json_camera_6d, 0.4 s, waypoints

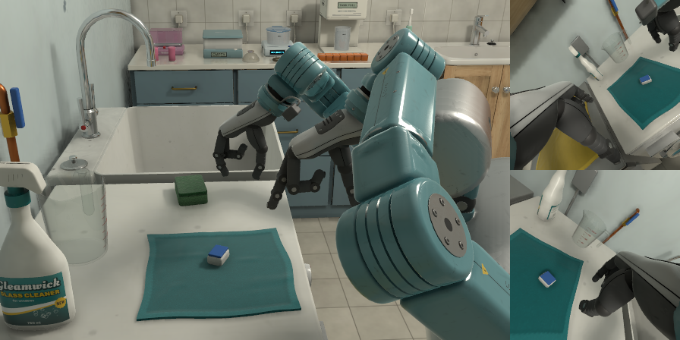R -27 2 1010, 0 91 41, -97 -9 21, 28, tips 15 17 124, 15 76 125, 6 43 74. L 83 43 760, -1 91 41, 100 -2 6, 72, tips 15 12 123, 16 -105 124, 6 -44 74. Camera 567, 0 -91 -41
{"right": {"position": [-0.027, 0.002, 1.010], "rotation": [-0.230, 0.401, -0.886, -0.973, -0.091, 0.212], "gripper": 0.028, "thumb": [0.015, 0.017, 0.124], "index": [0.015, 0.076, 0.125], "middle": [0.006, 0.043, 0.074]}, "left": {"position": [0.083, 0.043, 0.760], "rotation": [-0.067, -0.407, 0.911, 0.998, -0.021, 0.064], "gripper": 0.072, "thumb": [0.015, 0.012, 0.123], "index": [0.016, -0.105, 0.124], "middle": [0.006, -0.044, 0.074]}}

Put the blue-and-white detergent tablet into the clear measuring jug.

{"right": {"position": [-0.062, 0.114, 0.981], "rotation": [-0.332, 0.384, -0.862, -0.943, -0.133, 0.304], "gripper": 0.030, "thumb": [0.015, 0.015, 0.124], "index": [0.015, 0.078, 0.125], "middle": [0.006, 0.044, 0.075]}, "left": {"position": [0.082, 0.044, 0.760], "rotation": [-0.066, -0.408, 0.911, 0.998, -0.021, 0.063], "gripper": 0.072, "thumb": [0.015, 0.012, 0.123], "index": [0.016, -0.106, 0.124], "middle": [0.006, -0.044, 0.074]}}
